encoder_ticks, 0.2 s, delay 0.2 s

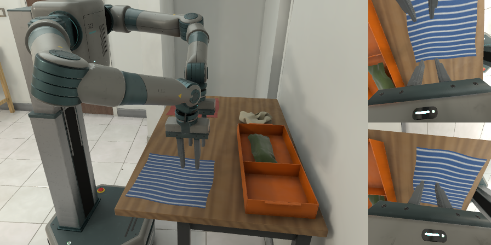R joints 89 61 -108 111 83 -67 -35, 546 -346 82, 5 9 -99, -100 6 -4, 36. L joints 89 -10 -108 77 -89 67 -6, 555 -207 82, 3 -9 -99, -100 6 -4, 36. Torso joints 769. Base. Camera 639 -1117 625, -13 88 -45, 99 14 -1
3058,2738,816,3312,2994,1291,1649,36,3055,1939,817,2922,1033,2805,1975,36,769,0,0,2048

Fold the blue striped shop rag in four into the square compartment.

3030,2822,793,3370,2952,1288,1643,36,3027,1873,801,2914,1032,2819,2023,36,775,0,0,2048
